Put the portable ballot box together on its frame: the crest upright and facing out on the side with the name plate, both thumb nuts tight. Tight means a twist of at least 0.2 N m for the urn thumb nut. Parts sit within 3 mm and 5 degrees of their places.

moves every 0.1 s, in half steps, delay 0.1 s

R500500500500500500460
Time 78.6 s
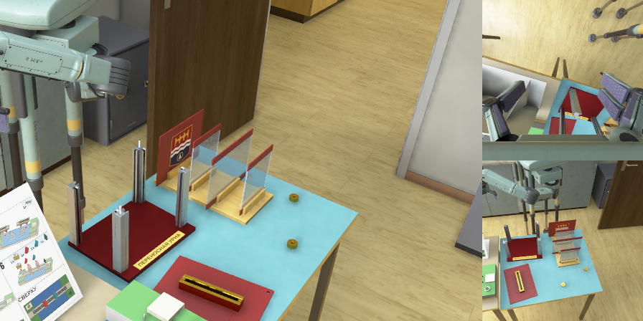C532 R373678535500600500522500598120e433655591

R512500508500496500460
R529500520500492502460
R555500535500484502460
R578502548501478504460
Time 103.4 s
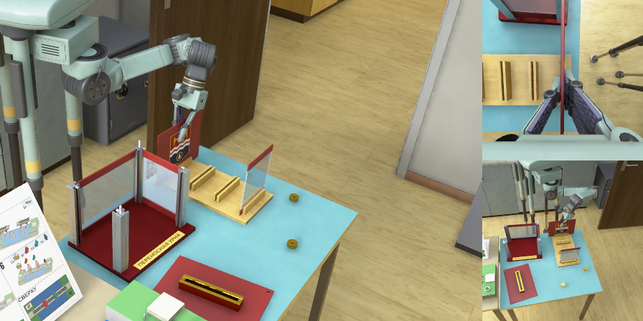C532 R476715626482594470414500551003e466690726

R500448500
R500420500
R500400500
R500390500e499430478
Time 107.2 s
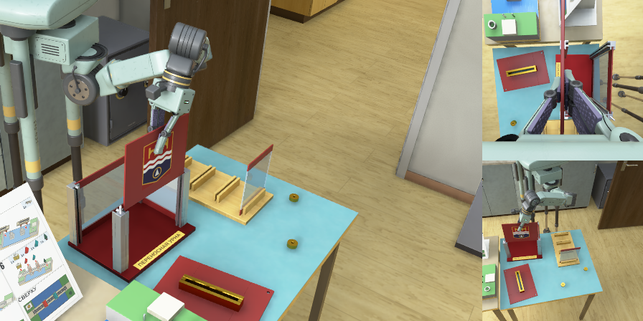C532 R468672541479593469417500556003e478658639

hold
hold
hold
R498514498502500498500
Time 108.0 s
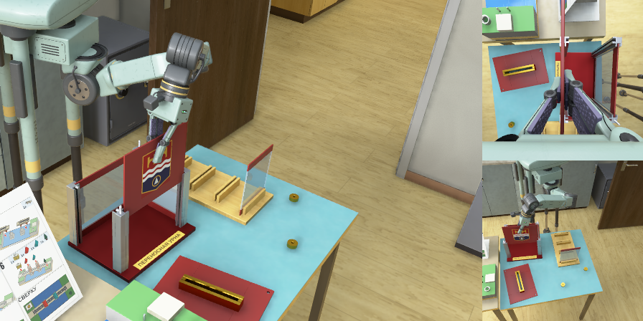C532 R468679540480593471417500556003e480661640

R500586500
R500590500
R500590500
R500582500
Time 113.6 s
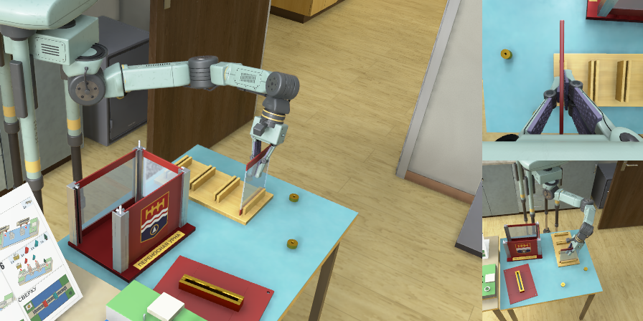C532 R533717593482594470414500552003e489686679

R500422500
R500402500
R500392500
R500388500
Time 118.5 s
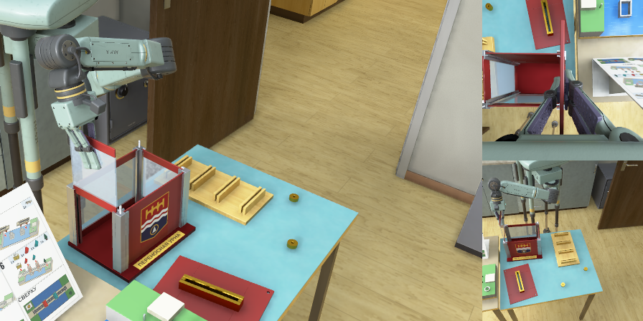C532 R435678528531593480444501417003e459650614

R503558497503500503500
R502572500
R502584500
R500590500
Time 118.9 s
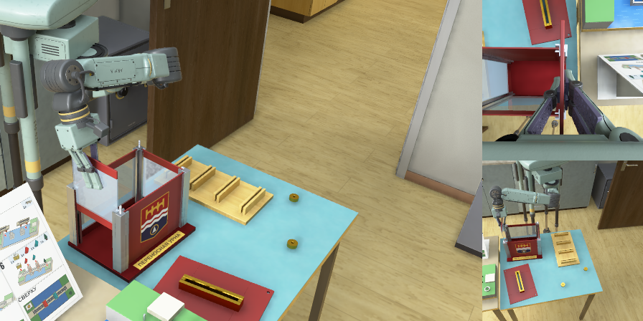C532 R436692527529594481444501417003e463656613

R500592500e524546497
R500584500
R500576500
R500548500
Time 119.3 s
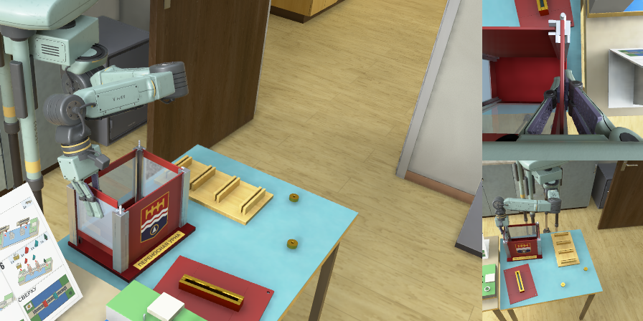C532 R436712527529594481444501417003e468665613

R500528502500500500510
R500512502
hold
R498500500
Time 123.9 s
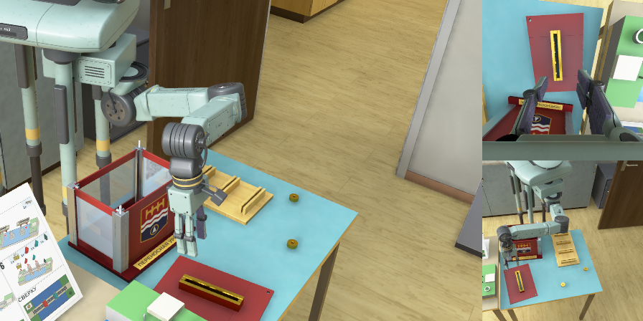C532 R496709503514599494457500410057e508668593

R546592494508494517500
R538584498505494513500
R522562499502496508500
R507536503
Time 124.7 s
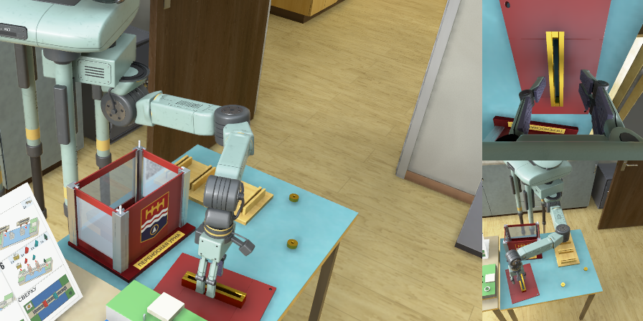C532 R507735502500600500462500408060e512683592

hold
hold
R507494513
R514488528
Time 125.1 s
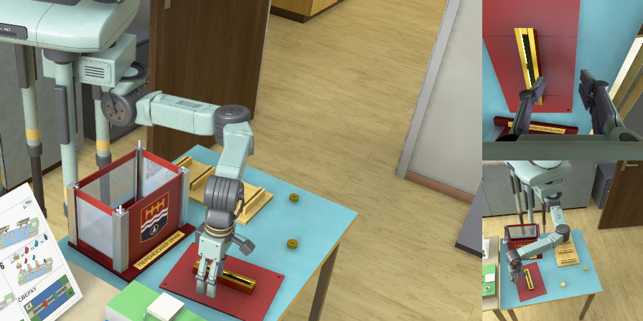C532 R507734502500600500462500408060e512683592

R524480542
R528480551e524500546
R524492544e521506538
R516510527502500502500e511506524
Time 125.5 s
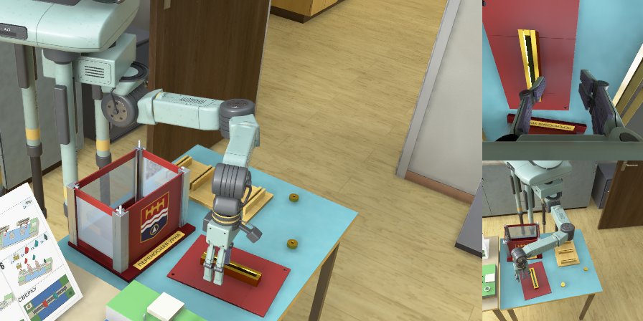C532 R512731511500600499462499408060e517682601

R507520515
R504520507
R501512504
hold
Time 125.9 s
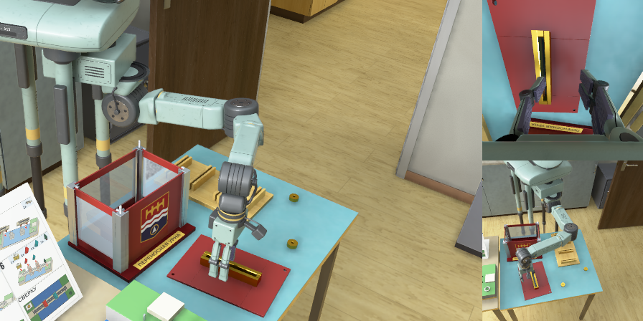C532 R514734515500600500462500408060e518684605

hold
hold
R507500511500502500500
R513502524500504500500
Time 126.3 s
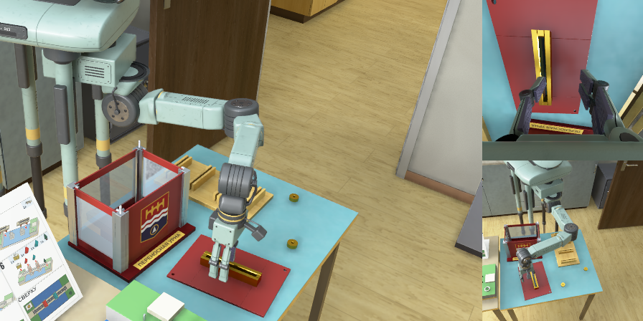C532 R514734516500600500462500408060e519684605

R518506535500504500500
R518514537500504500500
R514530528
R507542513500502500460
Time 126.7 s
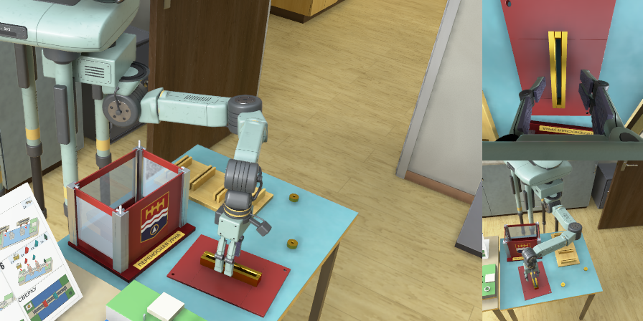C532 R517736522500600500459500409060e521685612

R503538503500502500460
R502526502500500500460
R500510500500500500460
R500502500500500500460
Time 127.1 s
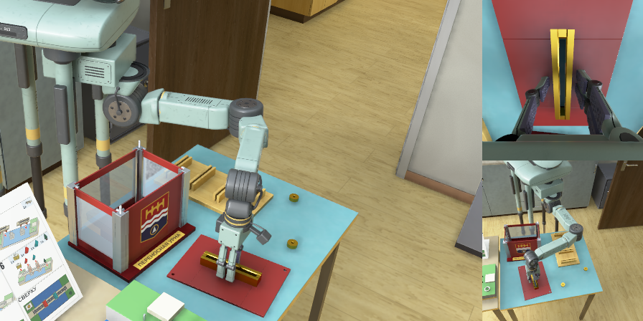C532 R518744524500600500458500409043e522689614

R500500500500500500461
hold
hold
hold
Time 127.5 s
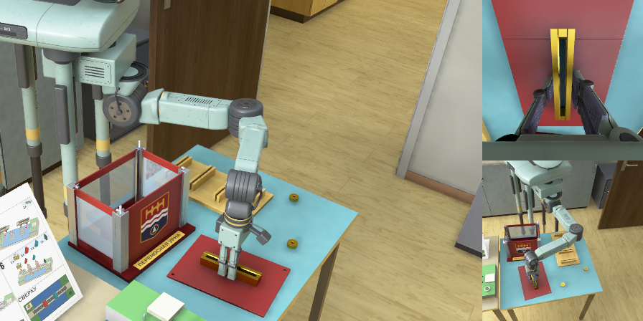C532 R518744524500600500458500409029e522689614

R500478500
R500454500
R500418500
R498392500
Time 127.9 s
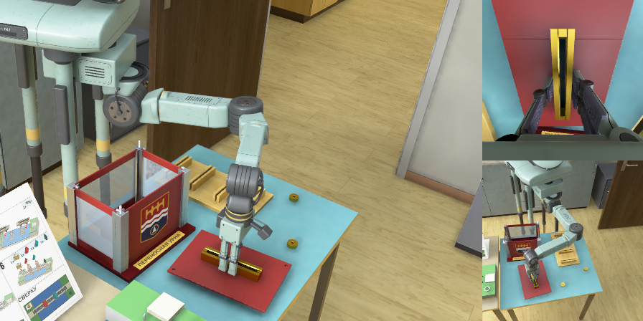C532 R518740524500600500458500409029e522687614

R496382501500502498500
R492388502500504498500
R489390505500508500500
R483390506500514500500e481456490
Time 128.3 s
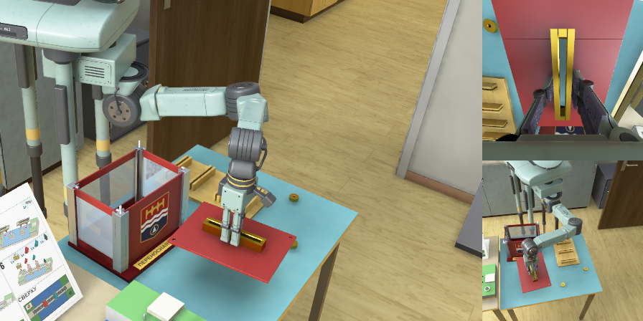C532 R517713524500600500456500410029e519675613

R472396510500520500500
R459402517500530500500
R444420525500542500500
R429440530500552500500
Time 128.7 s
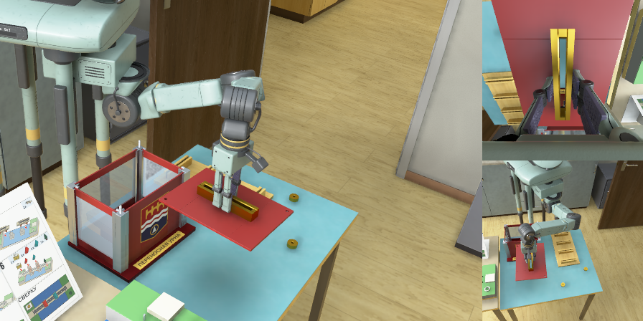C532 R510692527500600500439500421029e515665611

R419466534500560500500
R414484537500564500500e502492518
R414494537500564500500e500486518
R414496537502564502500e500494510
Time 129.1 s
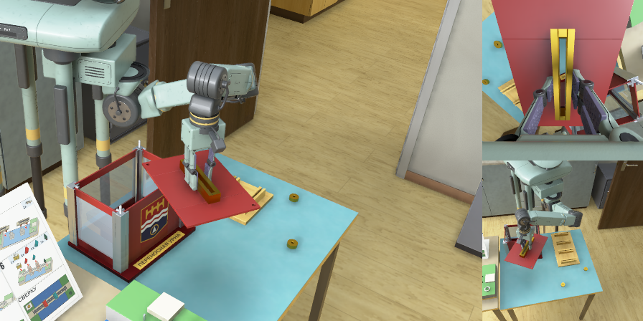C532 R494686534501600500413500451029e514661614

R412498538502566502500e502504498
R416498535500564502500
R412496538500566500500e494494493
R414496537502564500500e489482494
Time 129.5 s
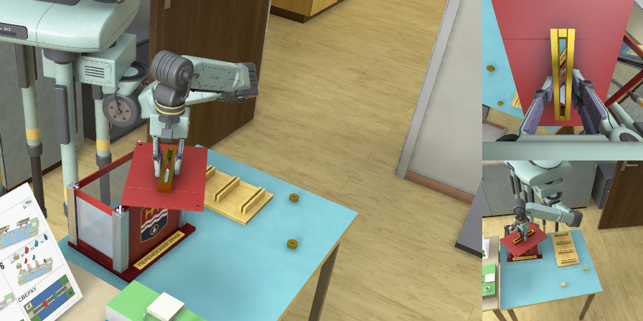C532 R473686543500600500400500506029e515661614

R416498535502562502500e490492484
R423500531500556502500
R444510523500542502500
R464520514500526502500
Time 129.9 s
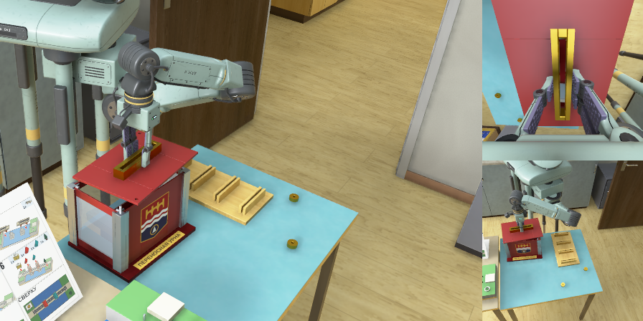C532 R455686550501600500413501550029e513660611

R485518505500510502500
R497510503
R500502500500500500500
hold
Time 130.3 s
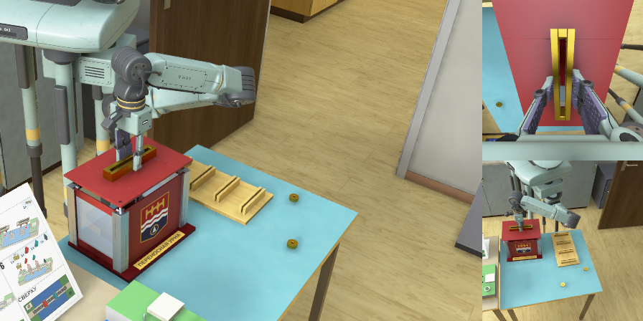C532 R452690552500600500417500556029e513662609

R500496500
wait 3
R500498500
R500502500
R498506500
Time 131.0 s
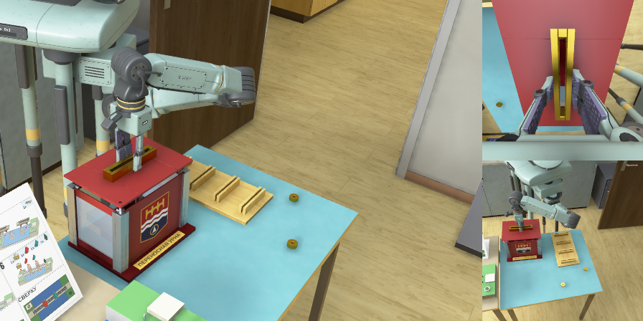C532 R452690552500600500417500556029e513663609

R498506500
R500506500
R500506500
R500506500
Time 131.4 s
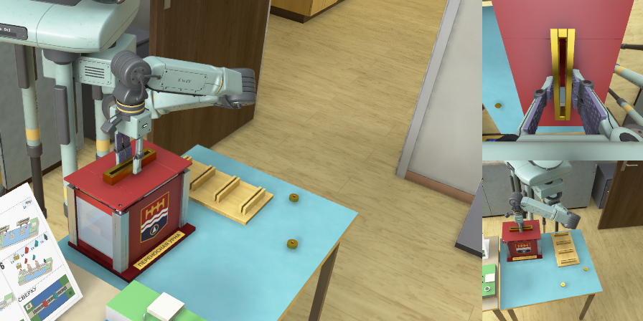C532 R452693551500600500417500556029e514663609

R500506500
R500506500
R500506500
R500506500
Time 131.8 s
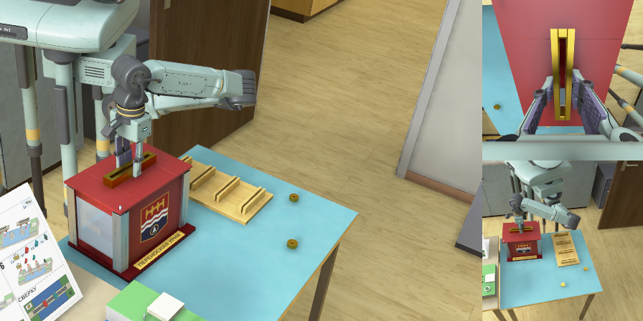C532 R452695551500600500417500556029e514665609

R498506500
R498508500500500500517
hold
R500502500
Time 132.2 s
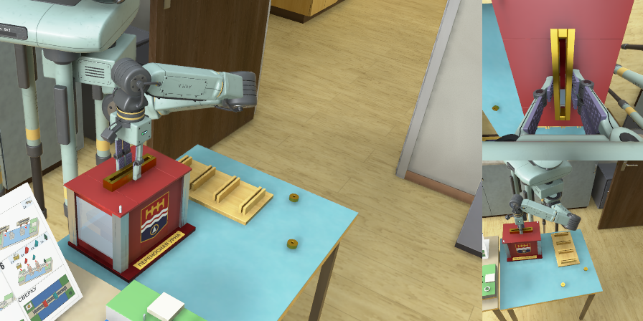C532 R452697551500600500417500556029e515665609

R500500500
hold
hold
hold
hold
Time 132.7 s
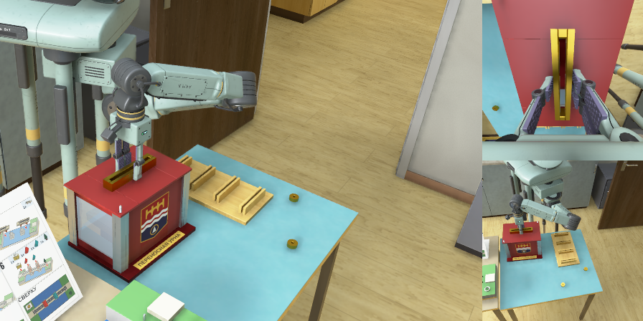C532 R452697551500600500417500556036e515665609

hold
hold
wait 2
R500478500500500500510
R502454502
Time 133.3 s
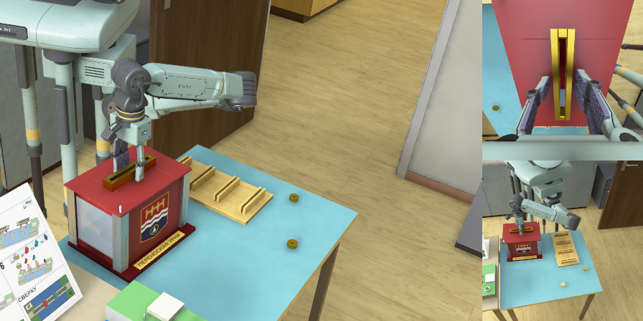C532 R452697551500600500417500556046e515665609

R510440506500496500500
R525438511500490500500
R554462521500480500500
R579486534500470500500
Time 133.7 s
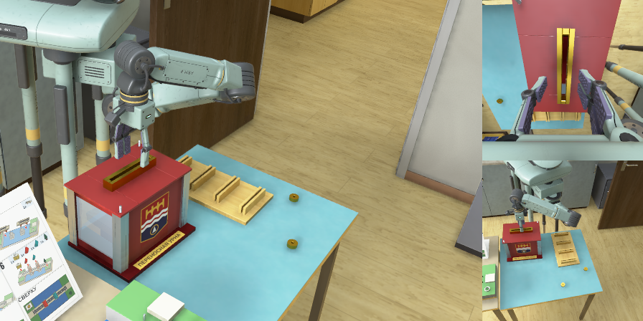C532 R455685553500600500415500553056e513660612

R593508541502464500500e521496602
R597520542502462500500e518500607
R597524542500462500500e513514597
R597526542500464500500e500502602
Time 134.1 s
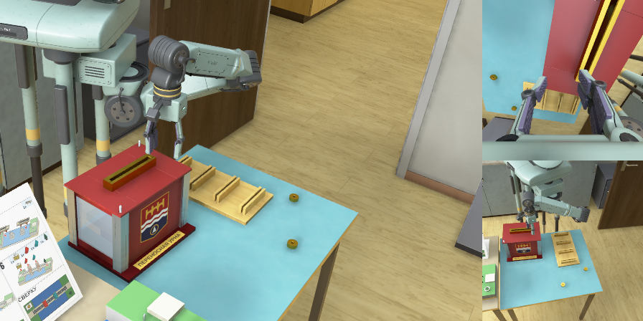C532 R474685561500600500405500530056e517660632

R598526544500462498500e495500597
R595524542500462498500e497512579
R597526542502462500500
R597524540502464500500
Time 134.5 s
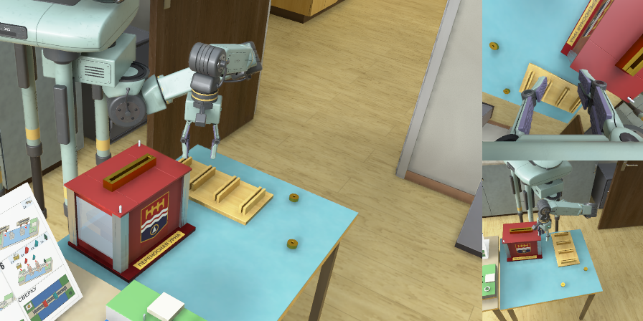C532 R493690570500600500400500505056e517663652

R595524540500464498500e479494564
R597524542500462498500e477488561
R600524543500462498500e484500547
R599526541500462500500e491512535
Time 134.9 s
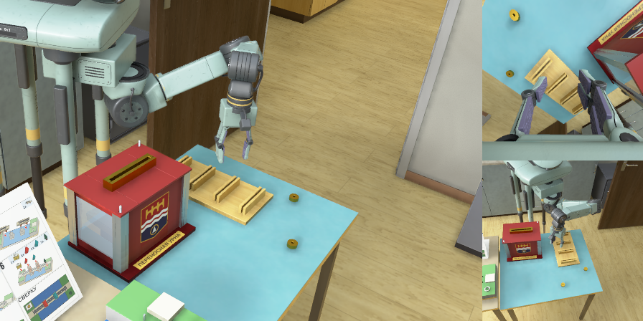C532 R517696580499600500404499473056e514664666

R595524540500464498500e495514526
R595524540502464498500
R597528540502462498500
R593534541500464498500
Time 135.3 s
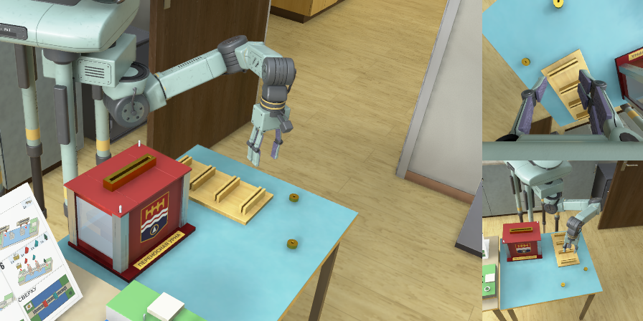C532 R536701589499600500414499450056e513667672

R582548539500468498500
R574564537500472498500
R561582534500480498500
R543590529500486498500
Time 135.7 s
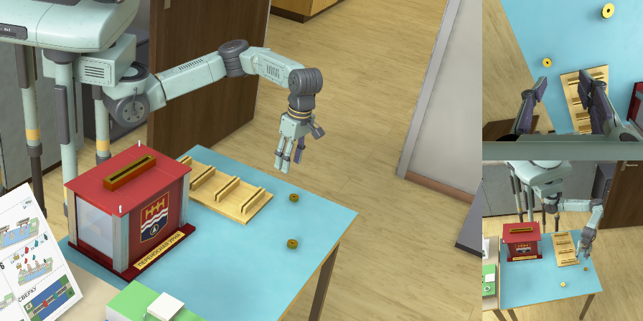C532 R557713599499600500432500427056e513672675

R526594525500490498500
R515592519
R507570513
R503542505500500500500
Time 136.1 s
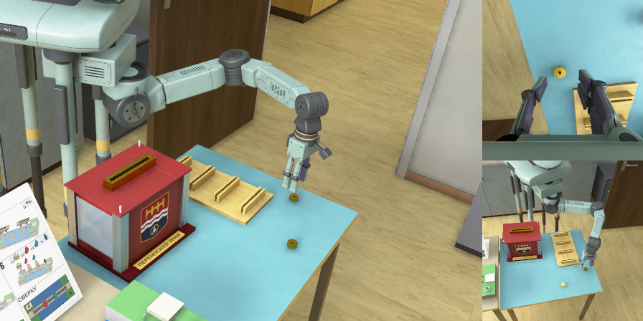C532 R564731605500600500438500422056e514682680

R500518502
hold
hold
hold
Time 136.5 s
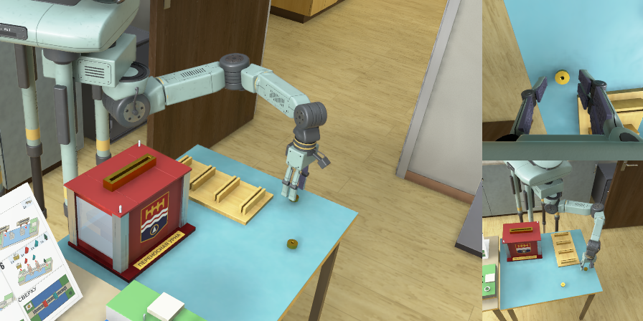C532 R564739606500600500438500422056e514685681

R500514500
R500528500500500500460
R500530500500500500460
R500524500500500500460
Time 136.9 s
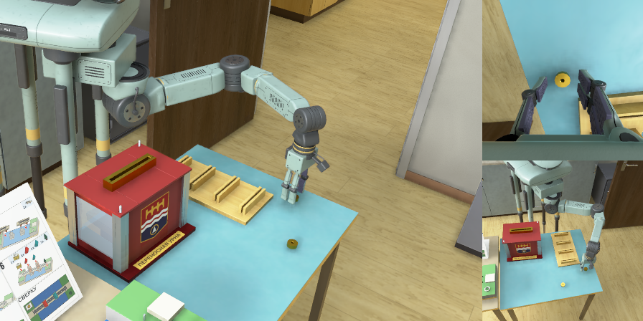C532 R565743606500600500438500422052e514686681

R500514500500500500460
R500506500500500500460
R500500500500500500467
hold
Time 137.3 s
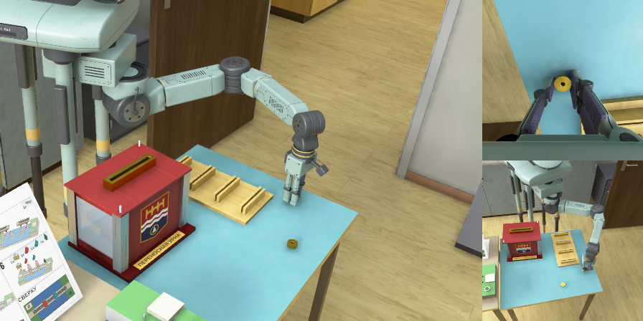C532 R565745606500600500438500422027e514688681

hold
hold
R498478500
R494454499500498500500
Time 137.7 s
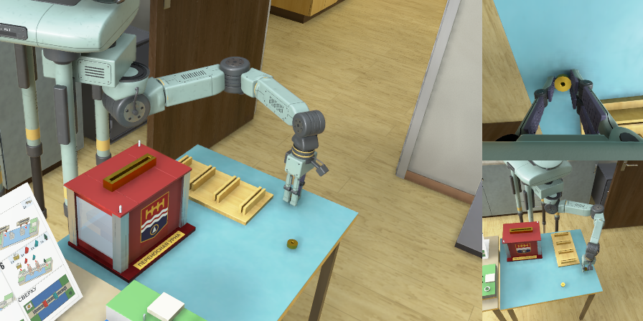C532 R564745606500600500438500422026e514688681

R476432495500492500500
R457422491500488500500e489464507
R432432490502480500500
R413444486500474500500
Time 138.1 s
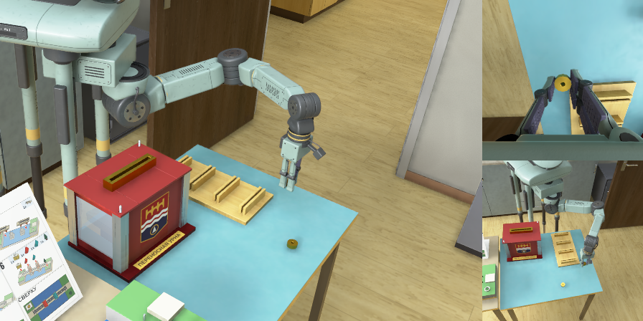C532 R557730605501600500444500417026e512681682

R406452484500472502500
R404452484500472502500
R404452484500472502500
R404452484498472502500
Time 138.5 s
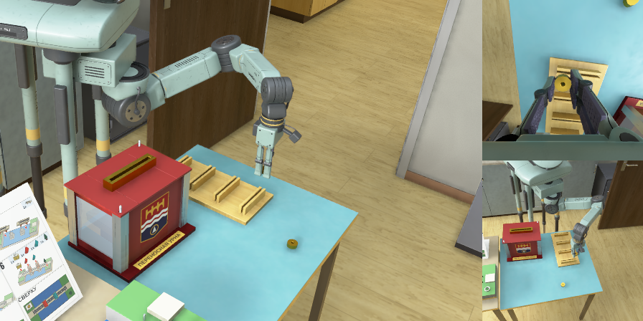C532 R537719601501600500462501407026e507672686

R404454484498472502500
R402452485500470502500
R402452483500470502500e482458492
R406454482498472502500e499484488
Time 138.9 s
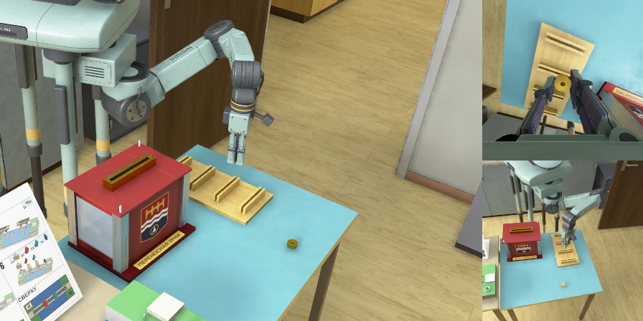C532 R518710598501600500481501402026e502661686

R404452484499472504500e502484483
R404452484501472504500e507484476
R404452482500470502500e504476470
R404452482500472502500e505474466
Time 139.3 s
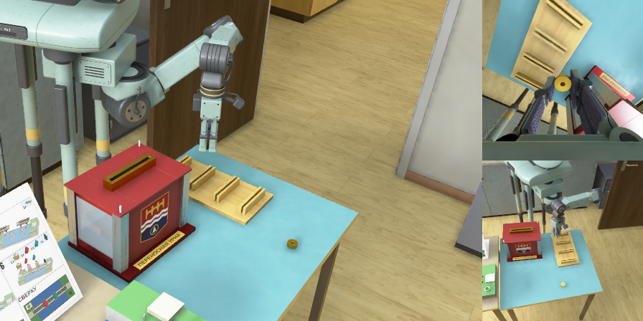C532 R495698594501600500505500400026e502657683

R402450483500472502500e511476457
R402452483500472502500e520482444
R402452483500470502500e514474442
R404452482498470502500e505468438
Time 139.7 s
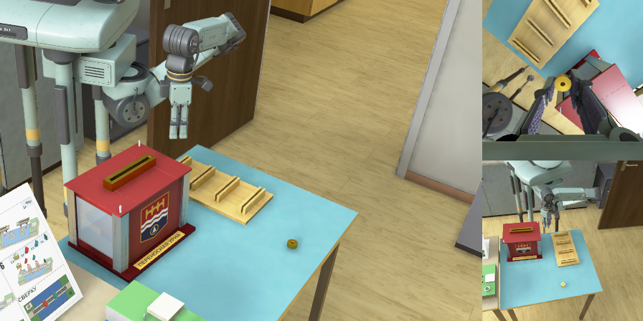C532 R476689591501600500523500403026e503651674

R409456485498474502500e492460446
R419464487500476502500e496468444
R442484488500482502500e505486450
R465504491498490502500e509500467
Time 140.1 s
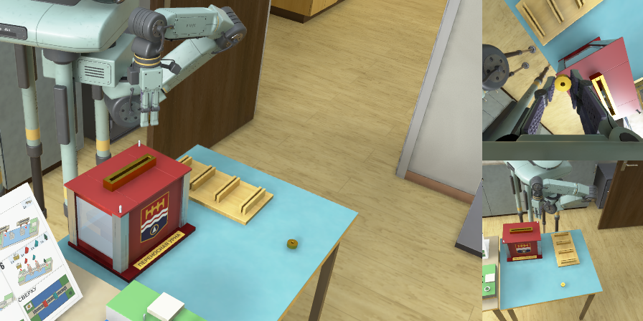C532 R455679588501600500544500410026e503643661

R483512498e509504486
R494510499500498502500
R500506498
hold
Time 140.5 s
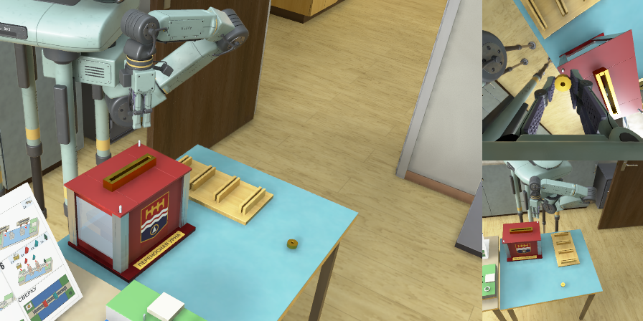C532 R452681587500600500547500412026e504643657

hold
hold
R500512502500492500500
R500528502500484500500
R500542502498482500500
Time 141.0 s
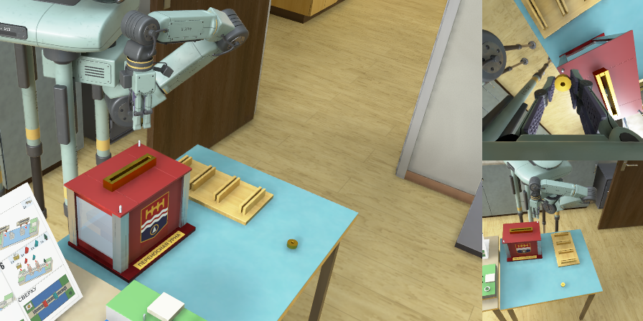C532 R452681587500600500548500412026e504643657

R500548502498482500500
R502538502e502508508
R500524500500496500500e506508499
R500516498
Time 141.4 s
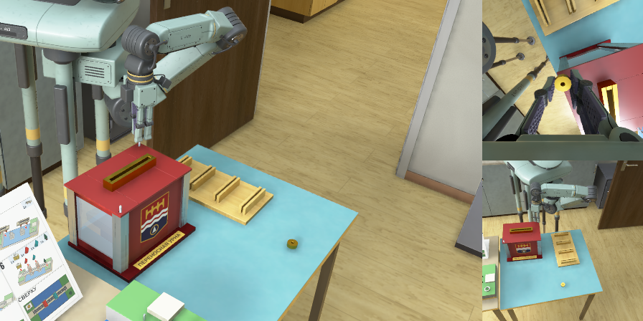C532 R452691587500600500559500419026e503643661

R500512500
hold
hold
hold
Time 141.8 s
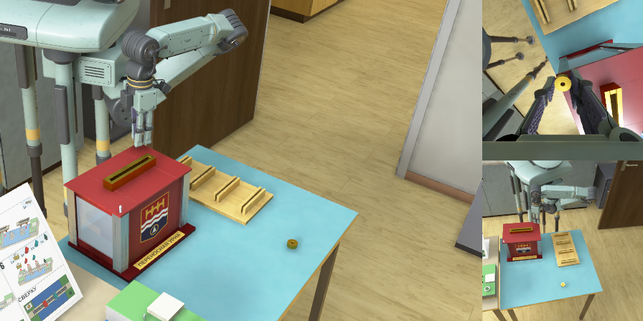C532 R452694587500600500560500420026e504644661

R500506500
R500512500500506500500
R500510500500532500500
R500504500500562500500e539540463
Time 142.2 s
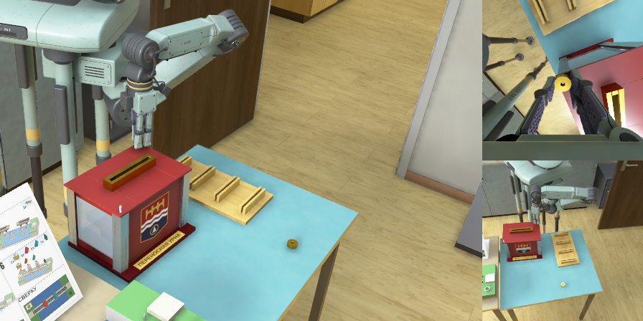C532 R452696587500600500555500417026e504645660

R500500500500586500500
R500500500500604500500e554570431
R500500500500608500500
R500500500500606500500
